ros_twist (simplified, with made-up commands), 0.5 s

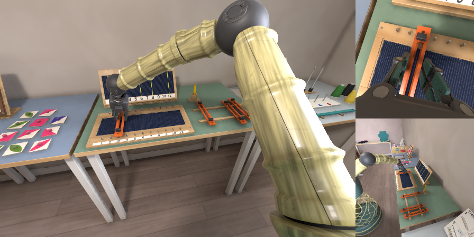R 839 173 59, 39 18 -90, 3 -98 -18, 36. Base. Camera 136 -15 514, 80 -14 -59, -17 -99 0

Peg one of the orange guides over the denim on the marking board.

twist: {linear: {x: -0.001, y: 0.000, z: -0.022}, angular: {x: 0.00, y: 0.00, z: 0.00}}
gripper: {position: 0.025}
cmd_vel: {linear: {x: 0.000, y: 0.000}, angular: {z: 0.000}}
